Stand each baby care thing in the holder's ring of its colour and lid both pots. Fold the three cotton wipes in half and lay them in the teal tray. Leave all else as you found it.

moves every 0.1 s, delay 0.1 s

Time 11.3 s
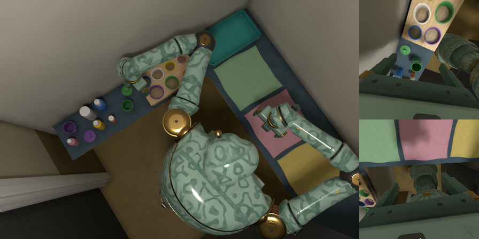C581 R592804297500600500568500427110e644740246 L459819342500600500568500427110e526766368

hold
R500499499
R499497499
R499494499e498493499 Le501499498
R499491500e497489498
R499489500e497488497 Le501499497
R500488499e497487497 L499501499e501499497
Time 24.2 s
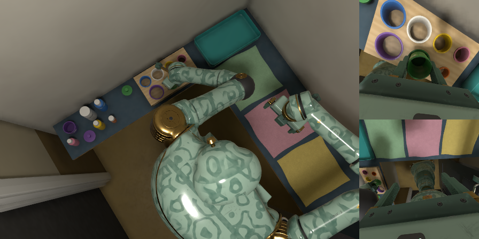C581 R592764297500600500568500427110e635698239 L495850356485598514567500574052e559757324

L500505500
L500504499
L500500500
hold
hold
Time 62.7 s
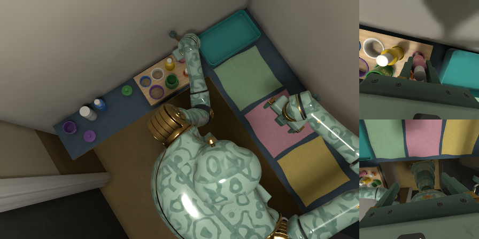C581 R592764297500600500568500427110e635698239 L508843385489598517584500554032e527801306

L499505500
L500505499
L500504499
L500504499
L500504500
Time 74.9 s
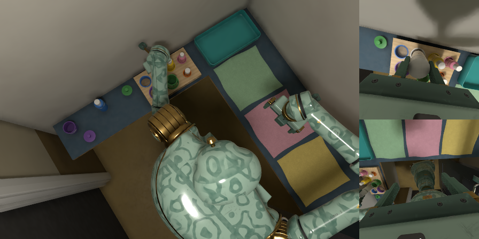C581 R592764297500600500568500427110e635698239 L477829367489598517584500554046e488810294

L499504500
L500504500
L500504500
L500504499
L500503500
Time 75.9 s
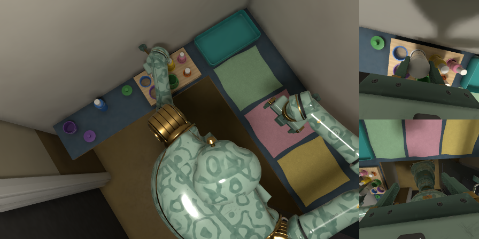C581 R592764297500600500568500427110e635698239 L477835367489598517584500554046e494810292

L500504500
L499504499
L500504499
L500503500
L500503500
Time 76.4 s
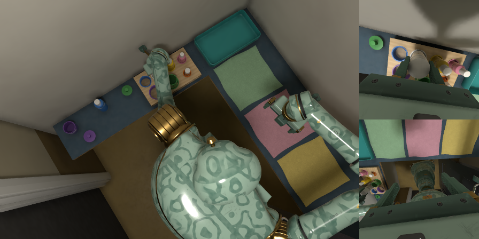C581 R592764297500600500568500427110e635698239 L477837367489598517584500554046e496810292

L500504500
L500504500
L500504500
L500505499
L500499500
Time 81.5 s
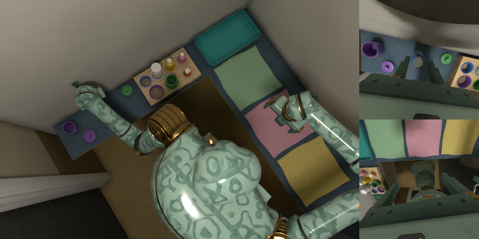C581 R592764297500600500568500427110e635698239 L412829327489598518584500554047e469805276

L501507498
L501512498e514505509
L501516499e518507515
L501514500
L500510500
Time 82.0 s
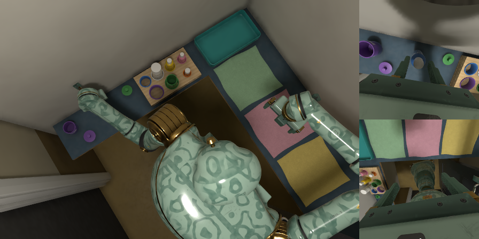C581 R592764297500600500568500427110e635698239 L412835327489598518584499554047e475807281

hold
L500501499
hold
L500500500500500500460
L500500500500500500460
L500499500500500500462
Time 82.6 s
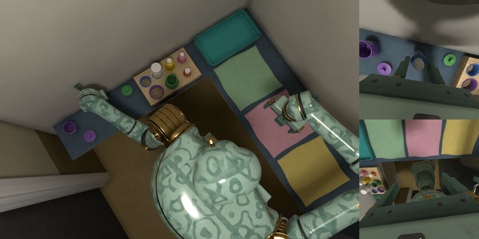C581 R592764297500600500568500427110e635698239 L412837327489598518584500554026e476808282

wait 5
L500499499
hold
hold
hold
L500495500
L500490500
L500483499
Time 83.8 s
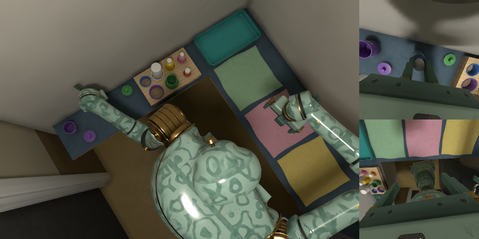C581 R592764297500600500568500427110e635698239 L412835327489598518584500554025e475807281

L501475500
L505469503
L511467507
L521475513e486493489
L530486518e495497495
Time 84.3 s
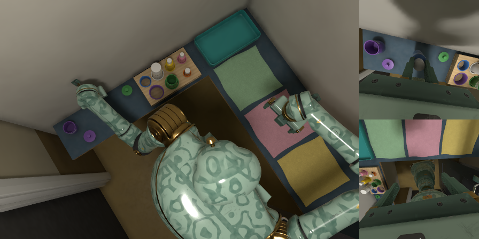C581 R592764297500600500568500427110e635698239 L414823328489598517584500554025e467804276

L534494520e503501500
L535498521e506503504
L536499522e506504506
L536500521e504503506
L535499521e503502507
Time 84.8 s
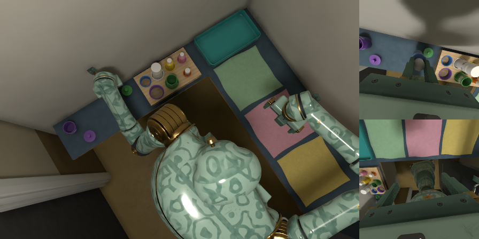C581 R592764297500600500568500427110e635698239 L434819340489598517584500554025e468805277

L534499521e501501509
L534499521e496500509
L535499520e493499510
L535499520e495499513
L533501519e499501516
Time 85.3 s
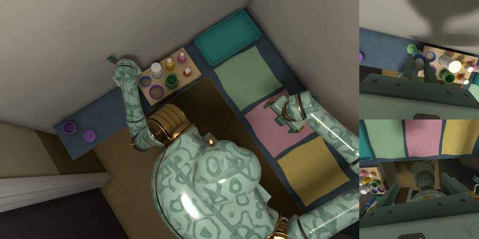C581 R592764297500600500568500427110e635698239 L453819351489598517584500554025e466804283

L526507516e511505513
L518512511e523508508
L510512505e526508503
L503509501e519506500
L500504500e510503499
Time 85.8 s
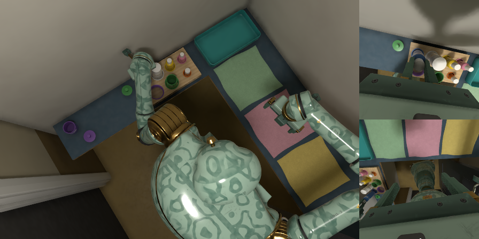C581 R592764297500600500568500427110e635698239 L463824358489598517584500554025e476808287

Le503501499
hold
hold
hold
L500501498
L500503497
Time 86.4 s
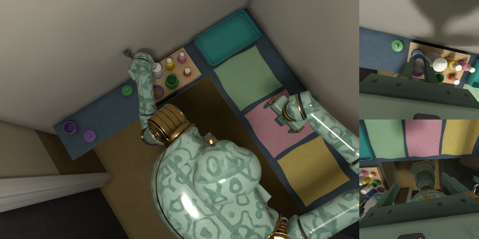C581 R592764297500600500568500427110e635698239 L463825357489598517584500554025e477808286

L500504498
L500504499
L500504500
L500504500
L500504500
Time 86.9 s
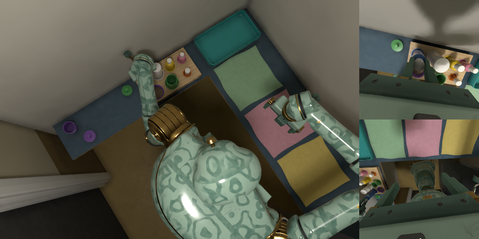C581 R592764297500600500568500427110e635698239 L463828357489598517584500554025e482809286

L500504499
L500503499
L500503500
L500504500e505501499
L500504500e505501498
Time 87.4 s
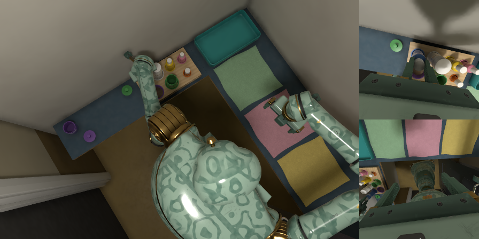C581 R592764297500600500568500427110e635698239 L463830357489598517584500554025e485810286

L500504499e505501498
L500504499e505501499
L500504500e505501499
L500503500e505500499
L500503500e505500499
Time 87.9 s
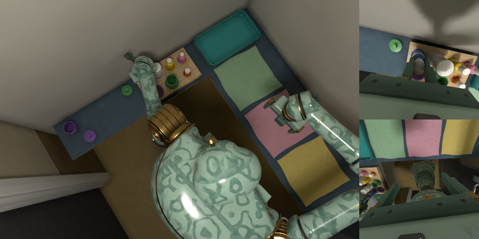C581 R592764297500600500568500427110e635698239 L463833357489598517584500554025e488810285

L500504500e505501499
L500504500e505501499
L500504500e505500499
L500504499e505500499
L500499500
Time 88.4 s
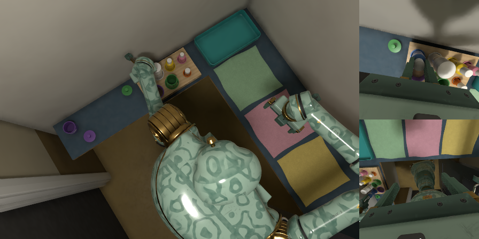C581 R592764296500600500568500427110e635698239 L463835357489598518584499554025e491810285

L500499500
hold
hold
hold
hold
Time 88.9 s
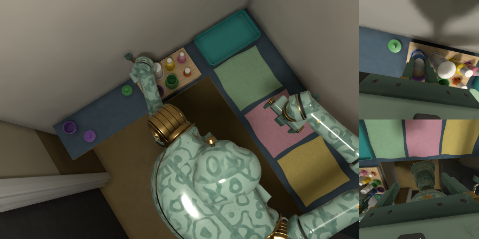C581 R592764297500600500568500427110e635698239 L463835357489598517584500554025e490810285

L500500500500500500519
L500500499
hold
hold
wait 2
L500494500
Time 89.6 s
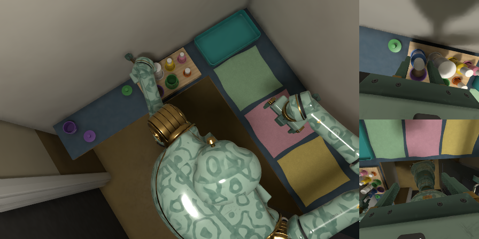C581 R592764297500600500568500427110e635698239 L463835357489598517584500554044e490810285

L500488500
L498481499
L493478496500500500505
L479487487e476496491
L466499478500500500509e490498484
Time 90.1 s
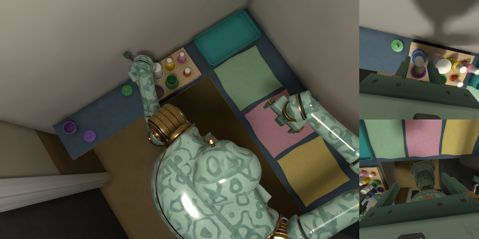C581 R592764297500600500568500427110e635698239 L462828356489598517584500554044e482809285

L460506474e500499483
L460507474500500500505e500499485
L460507474e498498487
L459507473500499501504e497498488
L459507473e495498491
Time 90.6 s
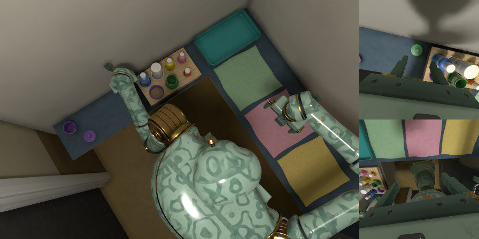C581 R592764297500600500568500427110e635698239 L440830342489598518584499554062e479808276

L460507474500500500504e493497493
L459507474e494498499
L459506474499500501505e498501509
L460507473e499502515
L460507474500499501504e495500516
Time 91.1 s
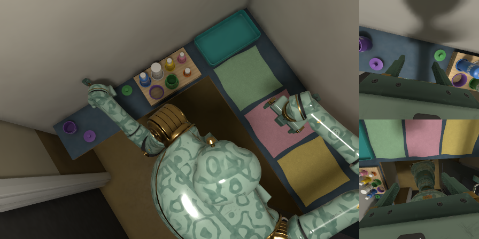C581 R592764297500600500568500427110e635698239 L417834327489598518584499554071e476807278

L460507474e490499518
L460508474e485497513
L461510474
L460510474499500501503
L461512475
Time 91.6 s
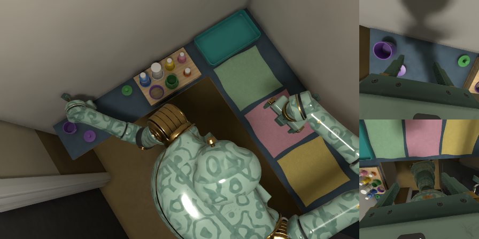C581 R592764297500600500568500427110e635698239 L396839313489598519584499554078e467805283

L462513476
L466512479e476489500
L473510483
L482507488
L489504493
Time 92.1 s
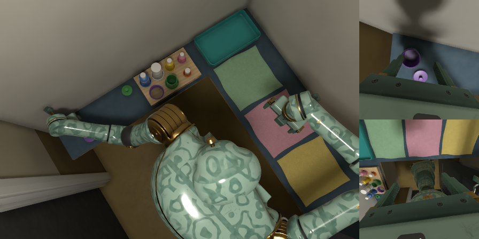C581 R592764297500600500568500427110e635698239 L378845302489598518584499554078e455799284

L494501496
L498500499
hold
hold
L499502500
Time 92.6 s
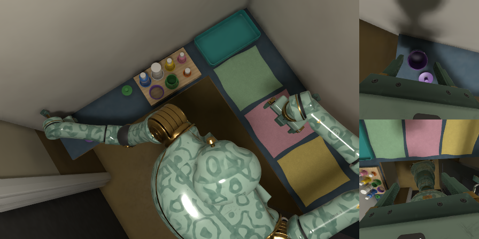C581 R592764297500600500568500427110e635698239 L376846300488598518584500554078e454799284

L498505499
L499510499499500499500
L499514499
L499515500
L499514500
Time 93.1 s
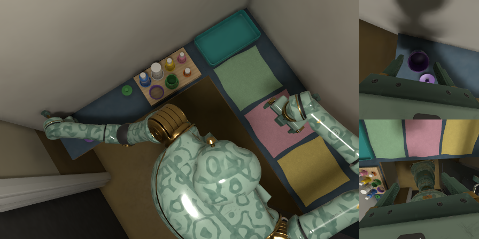C581 R592764297500600500568500427110e635698239 L376850300489598517584500554078e454798286

L500511500
L500507499
hold
hold
L500500500500500500460
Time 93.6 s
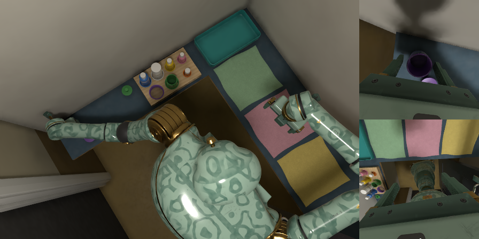C581 R592764297500600500568500427110e635698239 L375855300489598517584500554078e454798287

L501500500500500500460
L500500500500500500460
L500500500500500500490
L500500500500500500490
L500500500500500500490
hold
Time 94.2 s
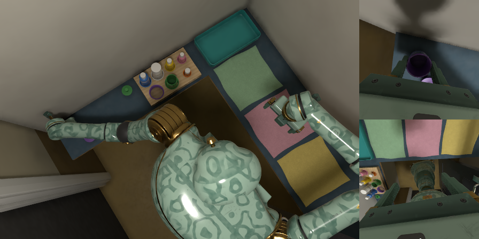C581 R592764297500600500568500427110e635698239 L376855300489598517584500554056e454798287

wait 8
Le501499512
Le501499521
Le500498522
L500497500
L500492500
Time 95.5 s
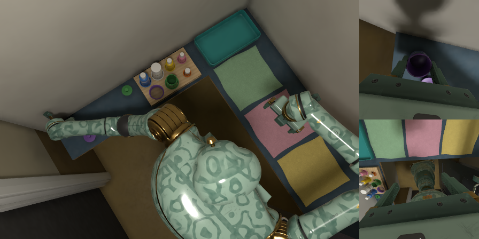C581 R592764297500600500568500427110e635698239 L376855300489598517584500554056e454798295

L500482499
L501473499
L509468503
L522468508
L534477513
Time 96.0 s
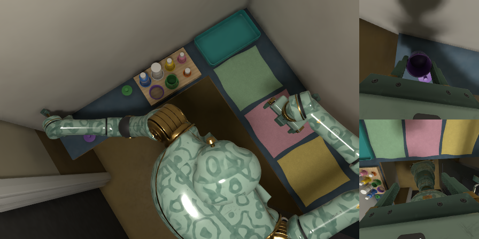C581 R592764297500600500568500427110e635698239 L380841301488598517584501555056e458800292

L542490516
L547498517
L547501517e540513499
L548501517e541511498
L547501517e541508500
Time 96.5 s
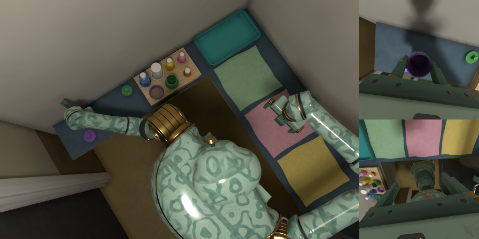C581 R592764297500600500568500427110e635698239 L404838310488598517584501554056e478808292

L548501518e542506502
L548501517e543504503
L547501517e543501504
L548500518e546498506
L548500517e548494511
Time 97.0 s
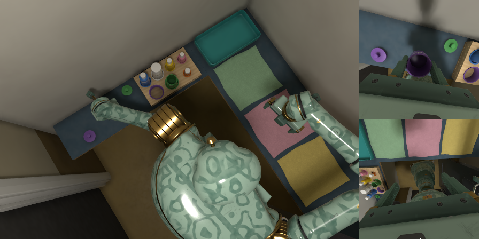C581 R592764297500600500568500427110e635698239 L430838320489598517584500554056e502809295

L547501517e550490514
L547501519500500500500e550486513
L546500520e548483509
L544500520
L544500523e548472515
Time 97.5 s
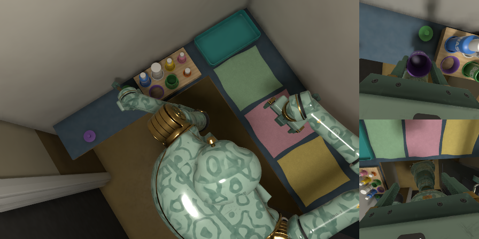C581 R592764297500600500568500427110e635698239 L452839329488598517584501554056e523803300

L543500524e550461527
L542500525e548453531
L537503522e538455525
L528508517e526463519
L517511510e514477513
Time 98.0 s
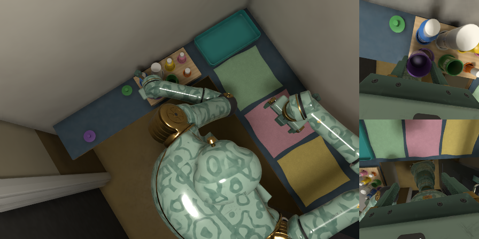C581 R593764297500600500568500427110e635698239 L475841342489598517584500554056e551779314

L507511504e505490507
L502508501e500497504
hold
hold
hold
hold
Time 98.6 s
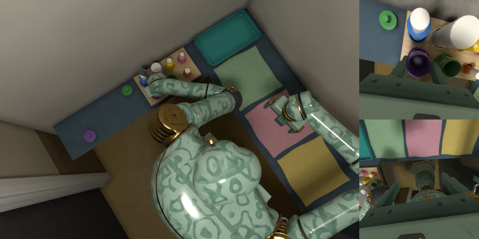C581 R592764297500600500568500427110e635698239 L477844344489598517584500554056e552777316

L500500500
L500502500
L499504500
L499504500
L500504500
L500504500
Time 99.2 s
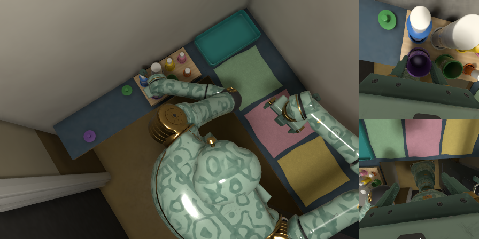C581 R592764297500600500568500427110e635698239 L477846344489598517584500554056e551778316

L500505500
L500504500
L500504499
L500504499
L500505500
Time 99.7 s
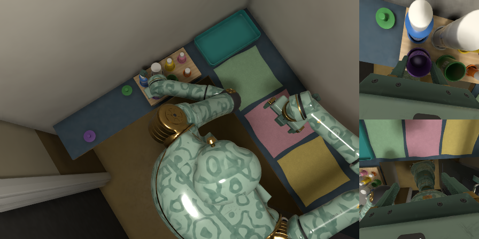C581 R592764297500600500568500427110e635698239 L477849344489598517584500554056e551779315

L500505500
L499504499
L500504499
L500504500
L500504500
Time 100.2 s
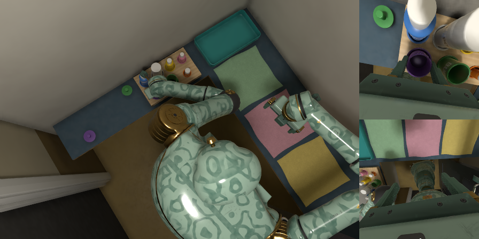C581 R592764297500600500568500427110e635698239 L477851344489598517584500554056e550780314

L500504500
L500504500
L500504499
L500505499
L500504500
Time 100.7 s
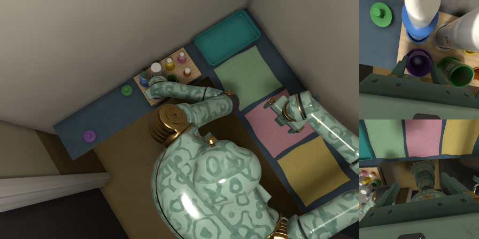C581 R592764297500600500568500427110e635698239 L477853344489598517584500554056e550780314

L500500500
hold
hold
hold
hold
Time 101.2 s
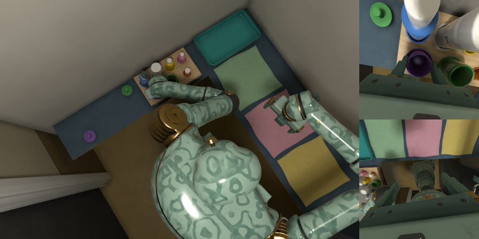C581 R592764297500600500568500427110e635698239 L477853344489598517584500554056e550780314

hold
L500500500500500500514
hold
hold
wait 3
L499494499
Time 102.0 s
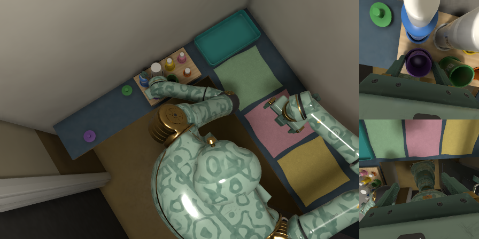C581 R592764297500600500568500427110e635698239 L477853344489598517584500554070e550780314

L499488499
L500481500
L497476498500500500493
L484480491
L469489485501500500492
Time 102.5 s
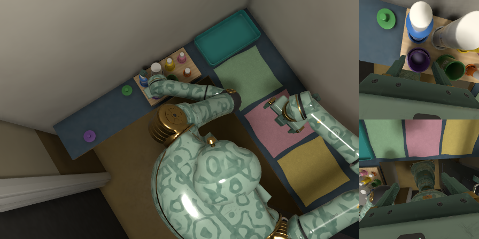C581 R593764297500600500568500427110e635698239 L476845343489598517584500554063e550779316

L460496482
L458500483501500500493
L457503492
L458506504501500500495
L462509517
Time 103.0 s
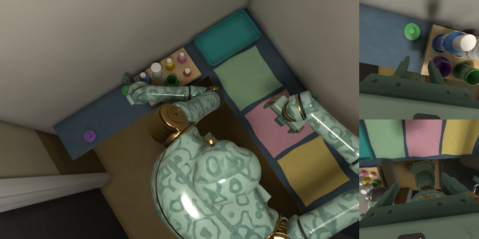C581 R592764296500600500568500427110e635698239 L454844336488598519584500554043e530792323

L468511526
L476513525500500501500
L484515519
L492514510
L498510503500500500497
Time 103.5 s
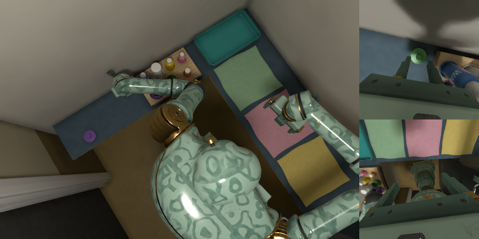C581 R592764297500600500568500427110e635698239 L440851347489598519584499554043e518794328

L500506501
hold
hold
hold
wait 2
L500502499
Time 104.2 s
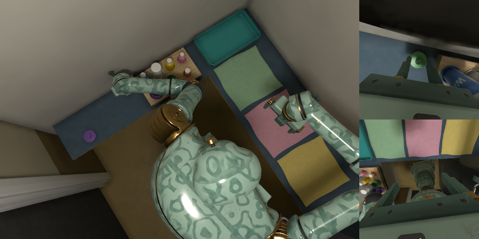C581 R592764297500600500568500427110e635698239 L440854348489598519584500554040e518794328

L500506499501499501500
L500511499
L500515499
L500513499
L500509500
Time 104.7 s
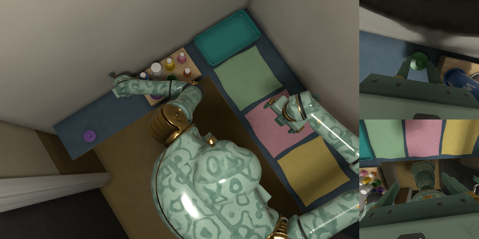C581 R592764297500600500568500427110e635698239 L440860347488597519584500555040e518795327

hold
hold
hold
L500500500500500500460
hold
hold
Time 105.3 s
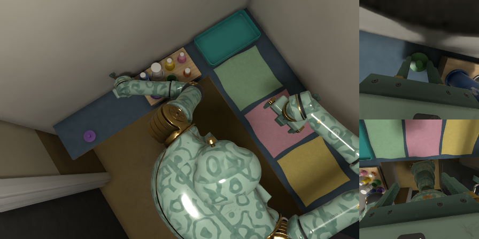C581 R592764297500600500568500427110e635698239 L440860347487597519584500555020e518795327

hold
hold
hold
L500496500
L500490500
L500481499e503499500
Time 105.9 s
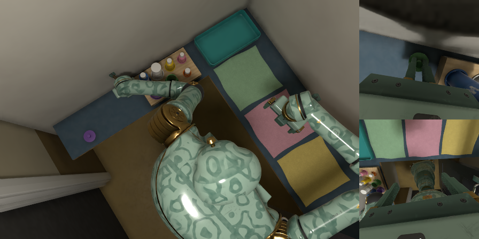C581 R592764297500600500568500427110e635698239 L440858348487597519584500555016e518795327

L502474497
L507469491
L513468484
L520471477
L525476474
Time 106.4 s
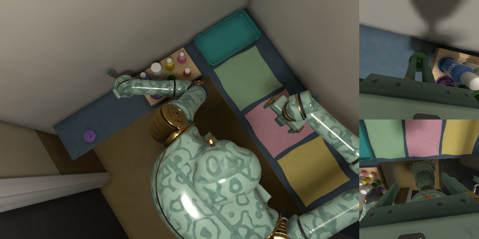C581 R592764297500600500568500427110e635698239 L446843341487597520584500555016e525792326

L530479477
L534482485
L538487498
L540492509
L540495517
